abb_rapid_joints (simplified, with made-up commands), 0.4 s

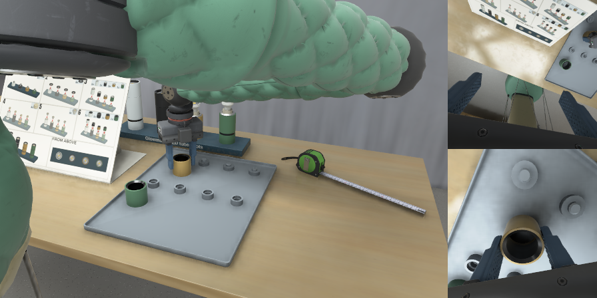R joints 73 40 -97 102 73 -75 31, 737 -141 37, 0 0 -100, 56 -83 0, 51. L joints 108 50 -89 122 -73 97 -107, 618 174 481, 0 0 -100, 0 -100 0, 110. Torso joints 813. Camera -150 -400 511, 89 14 -43, 16 -99 1
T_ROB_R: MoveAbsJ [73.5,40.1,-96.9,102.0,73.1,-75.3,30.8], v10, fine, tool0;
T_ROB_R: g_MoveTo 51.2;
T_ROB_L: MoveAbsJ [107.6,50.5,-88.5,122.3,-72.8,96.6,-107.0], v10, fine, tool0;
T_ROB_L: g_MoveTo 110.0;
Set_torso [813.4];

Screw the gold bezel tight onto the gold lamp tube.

T_ROB_R: MoveAbsJ [74.3,40.2,-96.5,102.2,73.9,-76.0,28.2], v40, fine, tool0;
T_ROB_R: g_MoveTo 40.4;
